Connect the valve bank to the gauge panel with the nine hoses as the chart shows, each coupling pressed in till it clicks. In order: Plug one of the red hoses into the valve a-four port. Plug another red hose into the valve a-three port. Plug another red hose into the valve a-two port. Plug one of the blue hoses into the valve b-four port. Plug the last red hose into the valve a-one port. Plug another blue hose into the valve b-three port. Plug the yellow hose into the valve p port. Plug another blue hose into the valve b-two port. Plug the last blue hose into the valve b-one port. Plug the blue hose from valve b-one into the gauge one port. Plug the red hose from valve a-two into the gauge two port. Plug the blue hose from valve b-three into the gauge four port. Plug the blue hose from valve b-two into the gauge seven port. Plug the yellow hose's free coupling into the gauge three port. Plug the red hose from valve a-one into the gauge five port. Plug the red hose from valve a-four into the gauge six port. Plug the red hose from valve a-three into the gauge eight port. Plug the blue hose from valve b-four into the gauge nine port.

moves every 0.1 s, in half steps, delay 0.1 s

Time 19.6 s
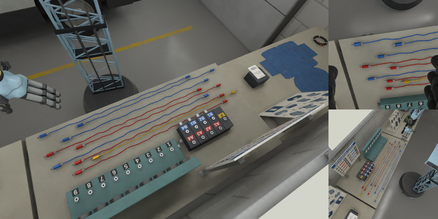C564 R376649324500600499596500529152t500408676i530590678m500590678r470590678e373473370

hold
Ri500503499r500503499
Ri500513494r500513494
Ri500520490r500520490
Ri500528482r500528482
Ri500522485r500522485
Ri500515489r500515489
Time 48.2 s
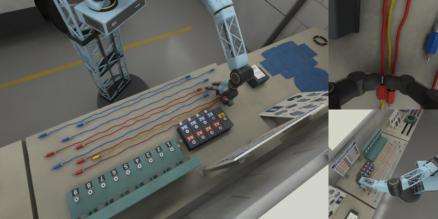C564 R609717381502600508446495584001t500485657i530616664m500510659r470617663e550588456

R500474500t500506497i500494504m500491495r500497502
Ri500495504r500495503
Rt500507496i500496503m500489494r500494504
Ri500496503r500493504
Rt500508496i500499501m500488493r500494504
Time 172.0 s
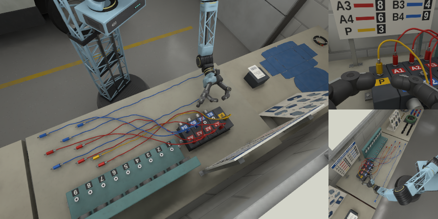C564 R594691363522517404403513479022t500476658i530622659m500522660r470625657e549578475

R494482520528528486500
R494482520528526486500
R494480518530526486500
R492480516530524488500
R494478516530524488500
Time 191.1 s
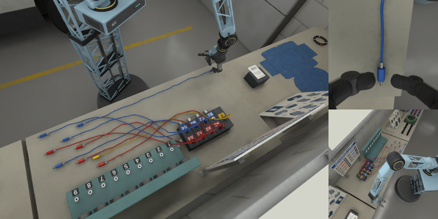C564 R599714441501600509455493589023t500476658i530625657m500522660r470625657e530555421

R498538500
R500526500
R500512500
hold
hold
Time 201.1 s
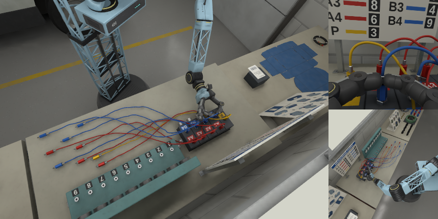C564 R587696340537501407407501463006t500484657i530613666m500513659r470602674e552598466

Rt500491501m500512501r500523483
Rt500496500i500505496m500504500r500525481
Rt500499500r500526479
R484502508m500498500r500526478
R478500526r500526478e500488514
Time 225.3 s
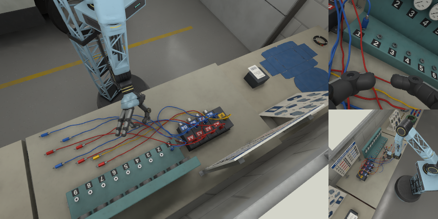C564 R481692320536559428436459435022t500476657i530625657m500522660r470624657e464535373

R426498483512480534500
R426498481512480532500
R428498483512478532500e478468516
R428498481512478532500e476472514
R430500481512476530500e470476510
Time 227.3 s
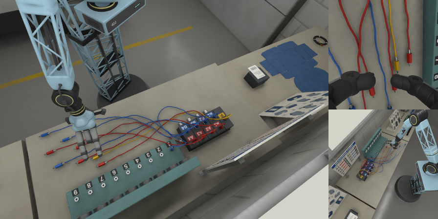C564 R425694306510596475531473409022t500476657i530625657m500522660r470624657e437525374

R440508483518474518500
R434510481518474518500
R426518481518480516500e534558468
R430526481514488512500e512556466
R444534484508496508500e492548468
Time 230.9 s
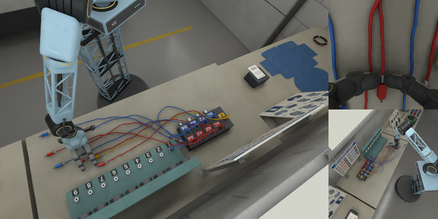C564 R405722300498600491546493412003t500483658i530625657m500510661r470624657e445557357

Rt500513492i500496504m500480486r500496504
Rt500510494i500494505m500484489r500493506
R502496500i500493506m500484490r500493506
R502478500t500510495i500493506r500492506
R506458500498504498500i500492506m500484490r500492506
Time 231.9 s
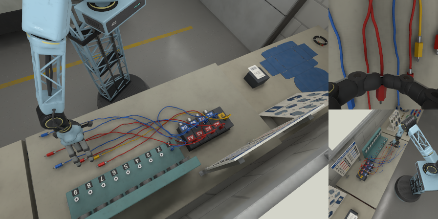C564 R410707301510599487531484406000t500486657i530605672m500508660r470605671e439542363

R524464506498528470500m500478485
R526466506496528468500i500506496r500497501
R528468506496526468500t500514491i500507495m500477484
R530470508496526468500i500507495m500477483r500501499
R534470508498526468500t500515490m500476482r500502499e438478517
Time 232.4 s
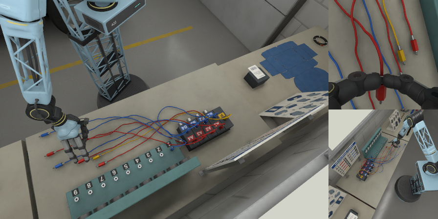C564 R417698302530593479503477403000t500486658i530606671m500508660r470600674e425534367

R536474508498526466500e440482517
R538474508496526466500t500516490i500505497m500475481r500499500e444488514
R540476510496526468500m500474481r500498501e452490512
R544478510498526468500t500516489i500503498m500474480r500498501
R544482510498524468500t500517489m500473479r500498501
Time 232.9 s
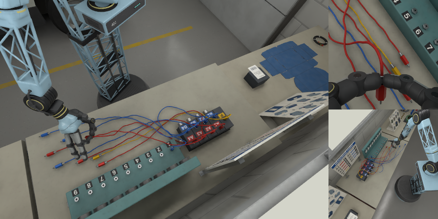C564 R427691304548582468475477406000t500486658i530610669m500508660r470600674e413530371

R548484510496524466500t500517488r500499501
R550484510496526466500m500472478
R552484512496526468500t500518488
R556486512498526468500t500520487m500470476
R560486511496526468500m500469476r500498500
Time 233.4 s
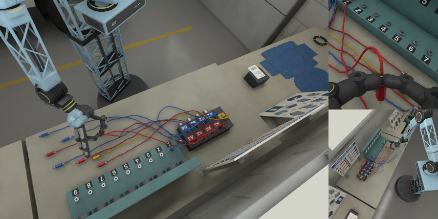C564 R440687306559566454450485415000t500486658i530610669m500508660r470599675e406531371

R566488511496526468500t500520486i500499501m500468475r500498501
R570488511494526470500t500521486m500467474
R576488511494528470500t500521485m500467473
R580488511492528472500t500522484m500466472r500499500
R588490511488528472500
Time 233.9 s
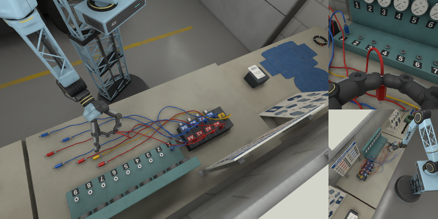C564 R458683308561548437429498430000t500486658i530608671m500508661r470597675e407536368

R596490511486528474500t500523483i500501499m500465470r500498500
R606494509482530478500
R610494505478528480500
R612498499474528484500
R606500491470526486500
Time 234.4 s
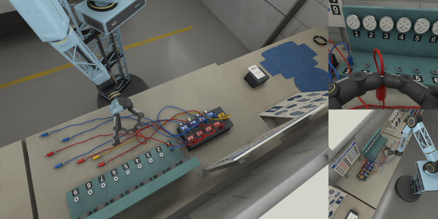C564 R483681309550526417414502449000t500486658i530604673m500508661r470595675e421550358

R600504481468524488500
R592508467468522488500
R586516445472516488500
R575522427480508490500
R557528419488502496500
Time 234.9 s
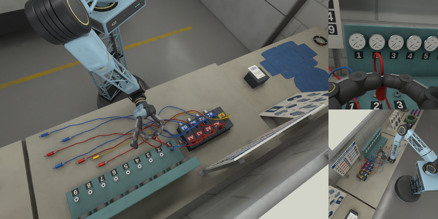C564 R504683298537502407407500463000t500486658i530604673m500508661r470595675e438574350

R541530428
R526530450
R516528470
R508522488
R504516494t500523484i500504497m500465471r500499501
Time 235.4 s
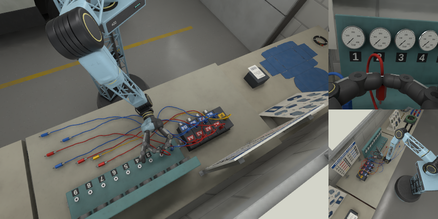C564 R511690287537500407407500463000t500486658i530604673m500508661r470595675e442583349

Rt500521485m500468474
Rt500518488i500502499m500472479r500496502
Rt500515490i500501499m500476483r500493503
Rt500512493i500503498m500480488r500495502
Ri500503498r500499500
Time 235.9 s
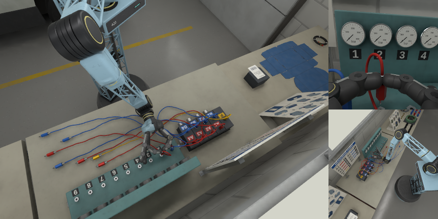C564 R511691287537500407407500463000t500486659i530603673m500508661r470590678e443584349

R498508498i500499500m500480487r500503499
R496520498502500498500i500499500r500504499
R500522504
R506516516502500500500i500497501r500502499
R510506524i500496502
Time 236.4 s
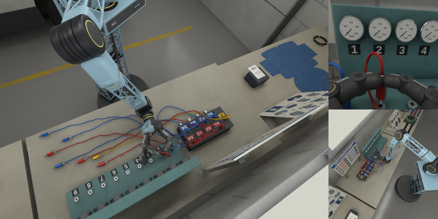C564 R511695287537501407407501463000t500486659i530603673m500508662r470593677e443587348

R512502528i500495502
R506500510i500495502
R496498488
R490498476i500497501
R488498478
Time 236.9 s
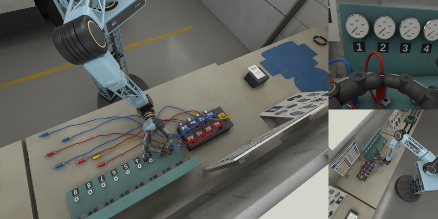C564 R511695288537501407407501463000t500486659i530596676m500508662r470594676e443587348

R494498488
hold
hold
hold
R498506502
R498512502
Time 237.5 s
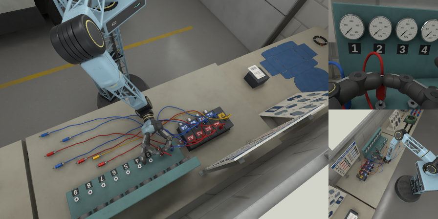C564 R511695287537501407407501463000t500486659i530595676m500508662r470594676e443587348

R500516502
R500512500
R500510500t500514491m500479485
Rt500516489m500475482
Rt500518488m500472479
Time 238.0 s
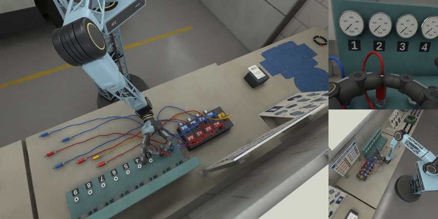C564 R510697287537501407407501463000t500486659i530595676m500508662r470594676e443589348

Rt500520486m500469476
Rt500522484m500467472
R500506500t500524482m500464469
R500512502
R498518502
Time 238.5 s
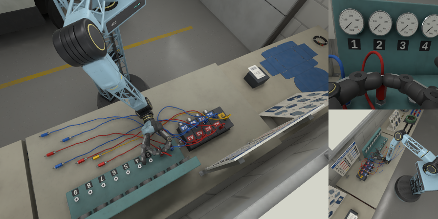C564 R511698287537501407407501463000t500486659i530595676m500508662r470594676e443589348

R498524502
R498526502
hold
hold
hold
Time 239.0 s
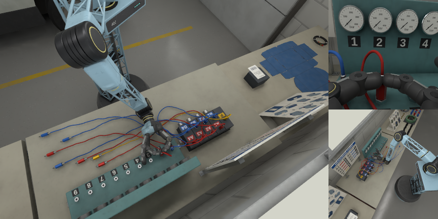C564 R510699287537500407407501463000t500487659i530595676m500508662r470594676e443591348

R500508500
R500502500
R500498500
R500496500
Rt500522483i500499501m500466471
Rt500519486i500498501m500470476r500498501
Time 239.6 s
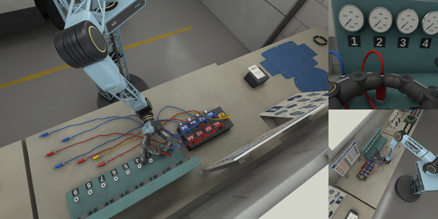C564 R510699287537501407407501463000t500487659i530593677m500508662r470593677e443590348

Rt500520485m500468474r500499500
Rt500522483i500499500m500465470
Rt500523482i500501500m500464469r500501500
Rt500513492i500501500m500479486r500501500
R498496502t500499500m500499500
Ri500499500m500501500r500499500
hold
Rt500499500m500501500
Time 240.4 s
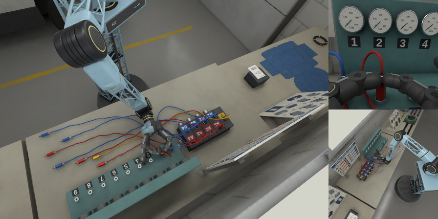C564 R510699287537501407407501463000t500485659i530593677m500509662r470593677e443590348

Rm500502500
Rt500494500i500502499m500506500r500502499
Rt500492499i500515492m500509499r500517492
Rt500491499i500517491m500511499r500521489
Rt500493499i500521488m500508499
Rt500497499i500518488m500505499r500515489
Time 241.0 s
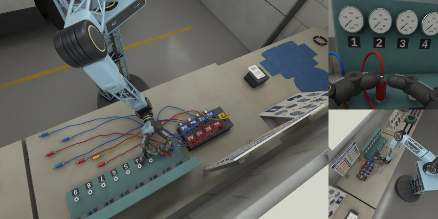C564 R510699287537501407407501463018t500477659i530607670m500519661r470609669e443590348

Ri500513491r500512491
Ri500508493r500510492
Ri500504496
R496498510t500501500
R490498528i500502498r500502498
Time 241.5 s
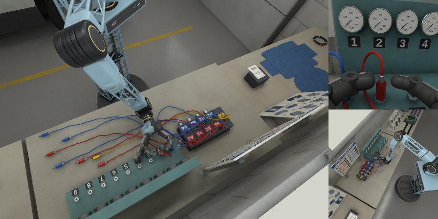C564 R510699287537501407407501463023t500476658i530623658m500522660r470623659e443590348

R480496552
R471494574
R463490588504498504500
R461484592510496510500
R465478584514492518500
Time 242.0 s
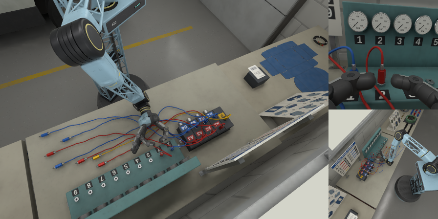C564 R504697303538504408408500462022t500476658i530624657m500522660r470623659e440585348

R467476568516488524500
R462478548516486532500
R454480532514486534500
R446484522512486536500
R438488515512486538500
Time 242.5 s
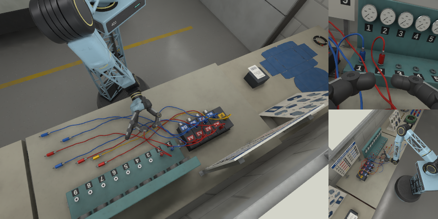C564 R494693317544525414414484452022t500476658i530624657m500522660r470623659e438563353

R434490507512486538500
R432492503510488538500
R432494499510488538500
R432496497508486538500
R430496497508486538500
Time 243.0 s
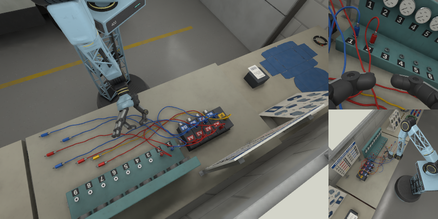C564 R477691318542546422429462440022t500476658i530624657m500522660r470623659e437544362

R428496497508484538500
R428496495510484538500
R426496495510484536500
R428498495510484536500
R428498495510482536500
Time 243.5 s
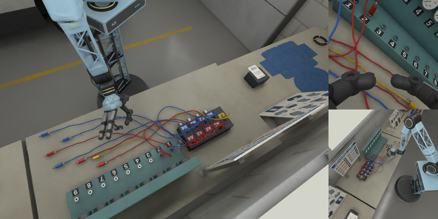C564 R459691318535563431453448429022t500476658i530624657m500522660r470623659e436531370

R428498493512480534500
R426500493512480534500
R424500491512480532500
R426500493514480532500
R426500493514478532500
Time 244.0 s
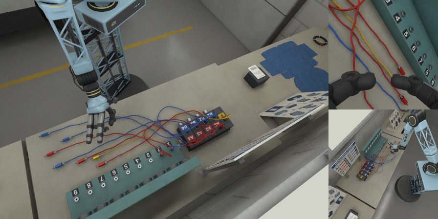C564 R441692316526578443482446418022t500476658i530624657m500522660r470623659e433524375

R426500493516476530500e482484514
R426502491516476528500e468488510
R424502491518476528500
R432502493516480524500
R446502492512484518500
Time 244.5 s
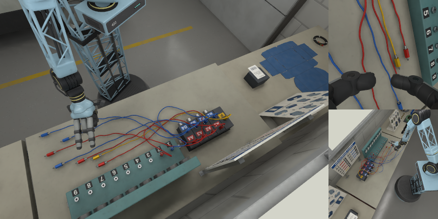C564 R422693315515590458513457411022t500476658i530624657m500522660r470623659e424521377

R464502496510488512500
R470502498510488510500
R466500496510490510500e424502509
R468500492506490508500e466504502
R474502494506492506500e524504492
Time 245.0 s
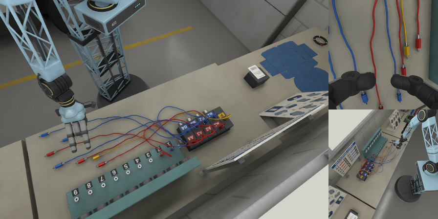C564 R412693313510594468526466410022t500476658i530624657m500522660r470623659e410521379

R480502498508492506500e556506488
R480502498508492506500e560508485
R476502498506492508500e552510488
R476502498506492508500e544510488
R474502498508492508500e544514486
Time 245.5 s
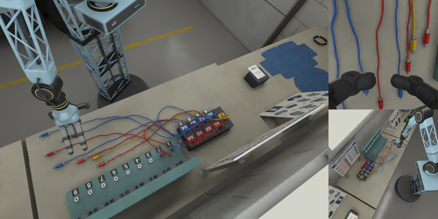C564 R406694313507596473534473410022t500476658i530624657m500522660r470623659e421522376

R454506494514486510500e562530475
R434510491520480514500e572546465
R420518489522480514500
R416522489520488512500
R428530495
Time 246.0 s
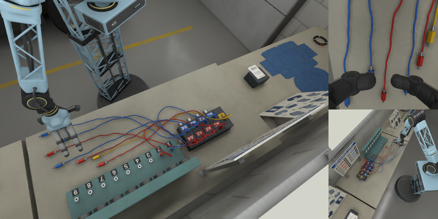C564 R391696311501599488548489413022t500476658i530624657m500522660r470623659e433533368

R452534496
R474530500
R488522500500500500500
R498512498
hold
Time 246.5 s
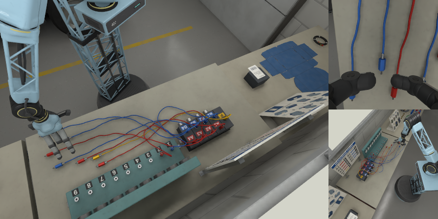C564 R382703310499600492549493413022t500476658i530624657m500522660r470623659e430540363

hold
hold
hold
R506516502500502500500e496508496
R510532502e494518490
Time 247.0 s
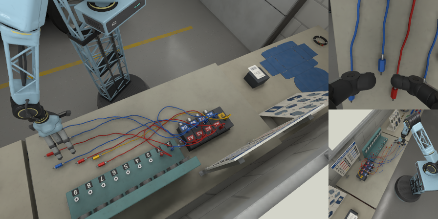C564 R382704310499600491549493413022t500476658i530624657m500522660r470623659e430541363

R512554502500504502500e492534480
R508562498500504502500
R506566502500504502500
R504556500
R502540502
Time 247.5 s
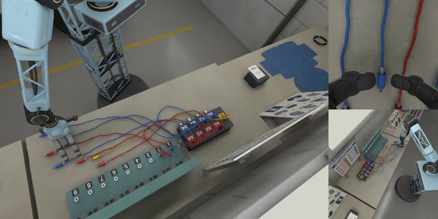C564 R384719310498600492546494412022t500476658i530624657m500522660r470623659e428551358

R500526500
R500512500
R502504500
hold
hold
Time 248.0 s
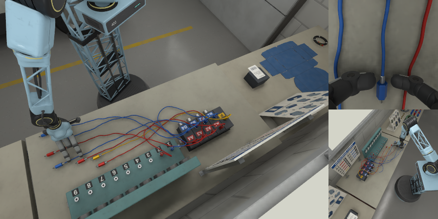C564 R385722310498600492546494412022t500476658i530624657m500522660r470623659e427553357

hold
Rt500503501m500496500r500502498
Rt500504501m500495500
Rt500504500m500495500
Rt500504500m500495500
Rt500504500m500495500
Rm500495500
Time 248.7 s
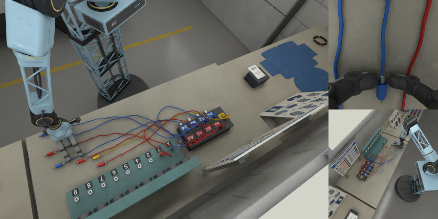C564 R384722310498600492546494412012t500481658i530624657m500516660r470622659e427553357

Rt500504500m500495500
Rt500504500m500495500
Rt500505499m500495500
Rt500500499m500499499
Rt500502497i500498502m500495496r500501499
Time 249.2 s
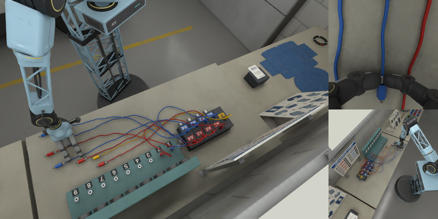C564 R384722310498600492546494412002t500485659i530624657m500510661r470622659e427553357

Rt500503497i500497503m500493496r500500499
R500490500t500504498i500496503m500494497r500499500
R502472500i500495504e502478510
R506452500498504496500i500496504m500494497r500502498
R514434500494510490500t500504498i500497503m500493496r500503497
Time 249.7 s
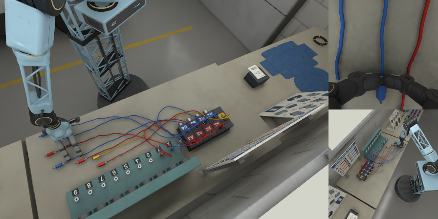C564 R385719310498600491546493412000t500485657i530620661m500509660r470616664e427549358

R518434500492518484500t500505498i500496503m500492496
R520442498492524478500i500499501r500503497
R520454500494526474500i500498501m500491495
R522460498494528472500t500506497i500498502m500490494e442462529
R524464498494528470500i500499501m500489494r500505496
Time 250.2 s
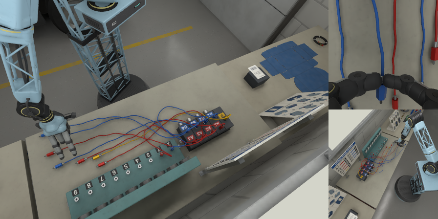C564 R390705310511598484528482406000t500486658i530616664m500509660r470614666e419536366

R528466498494528470500t500507496i500498501m500488493r500505496
R530466498492526468500i500502498m500487493r500504497
R534468498492526468500t500508496i500502499m500487492
R534470498492524468500t500509495i500498501m500486491
R538472498494524468500i500496502m500485491r500501499
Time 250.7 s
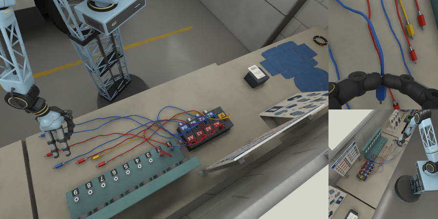C564 R397696309531591473499472404000t500486658i530618663m500509660r470616665e406530372

R542476498494524468500i500499501m500484490
R544476496494524468500t500510494e452494516
R544478498494524468500m500483489
R546480496494524468500t500511494i500503498r500502498
R550482496494524466500m500482488r500502498
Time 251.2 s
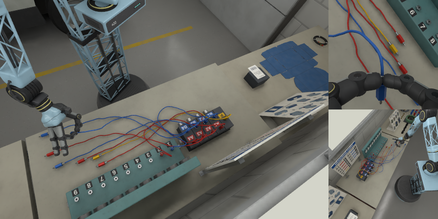C564 R408690308546580461472471408000t500486658i530615665m500509660r470613667e396528376

R552484496494524466500t500512493m500481487
R554484496492524468500i500499500r500504497
R556486496492524468500m500480486
R560488495492524468500t500513492i500498501m500479485r500504497
R562490493494524468500i500494504m500478485
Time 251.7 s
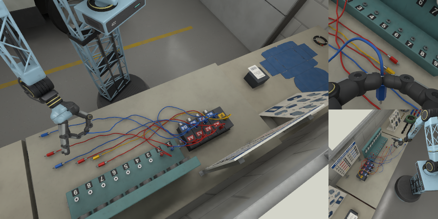C564 R422685306556563446446478419000t500486658i530614665m500509660r470611668e390532375

R566490491492524468500i500493505m500478484
R570490491492524468500t500514491i500493504m500477483
R576490491490524468500
R580490487488526470500t500515490i500496502m500476482r500502498
R586494485486526472500i500497502r500502499
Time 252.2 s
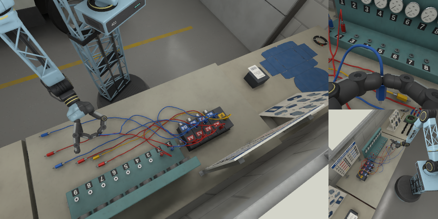C564 R439682303558543431426490433000t500486658i530606671m500509660r470611669e390540370

R590496481484526474500m500475481
R594496477482526474500t500516490i500498501m500474481
R594498473480526476500t500516489i500498501m500473480r500501499
R594502465476526478500
R590506457472524482500t500517488i500499501m500472478r500498501
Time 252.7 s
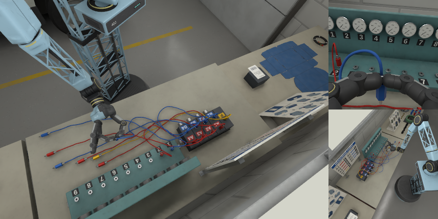C564 R461680297547521414412499452000t500486658i530602673m500509661r470612668e397557359

R584512443472520486500i500498501r500496502
R575518427478512490500t500518488m500471477r500495503
R563524417484506494500i500498501m500471476r500495503
R549528420t500519487m500470475r500494503
R535530436
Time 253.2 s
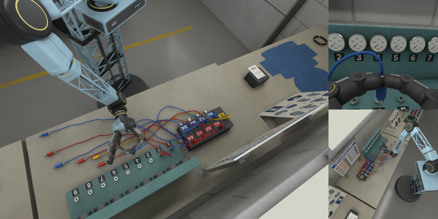C564 R479684280537501407407500463000t500486658i530600674m500509660r470606671e409578350

R522530458i500498501m500469474r500495502
R512526478t500520486r500495502
R506520492t500522485i500497501m500467474r500496502
R502512498t500519487i500496502m500471478r500495503
Rt500516490i500493503m500475483r500493503
